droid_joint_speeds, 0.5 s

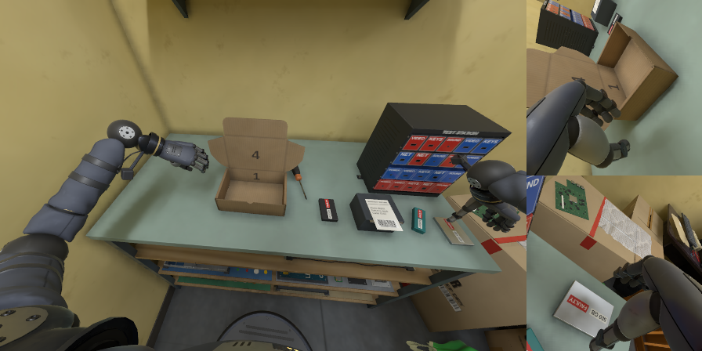R joints 83 73 -97 84 52 -88 103, 490 -602 78, -7 -3 -100, 4 -100 3, 92, tips 15 -6 125, 21 102 126, 4 101 126, -13 102 122, -28 98 105. L joints 35 53 -18 97 92 -79 -77, 549 301 140, 43 -5 -90, 1 100 -5, 34, tips 15 -23 124, 21 -71 125, 4 -71 125, -12 -71 121, -27 -74 109. Torso joints 708. Base. Head 7 46. Camera 129 10 571, 69 8 -72, 12 -99 0

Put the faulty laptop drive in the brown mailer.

[-0.15, -0.10, -0.14, -0.13, -0.01, 0.24, 0.17, 0.04, 0.000, -0.013, -0.004, 0.000, 0.001, -0.003, 0.000, 0.005, -0.001, 0.000, 0.000, 0.000, 0.000, 0.000, 0.000, -0.01, 0.00, 0.00, 0.00, 0.00, 0.00, 0.00, 0.65, 0.000, 0.000, 0.000, 0.000, 0.000, 0.000, 0.000, 0.000, 0.000, 0.000, 0.000, 0.000, 0.000, 0.000, 0.000, 0.002, 0.000, 0.000, 0.000, 0.00, 0.00]
